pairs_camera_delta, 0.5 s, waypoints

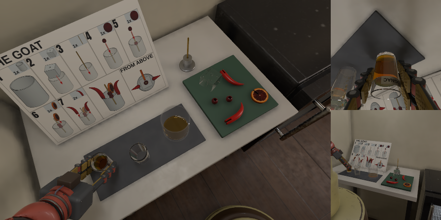R -178 156 571, 19 -19 96, -97 -17 16, 45. Camera 610, -7 -41 -91

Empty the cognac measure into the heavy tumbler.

position x=+0 y=-13 z=-25 rotation rx=-0.4 ry=+0.3 rz=+1.0 grip=-8
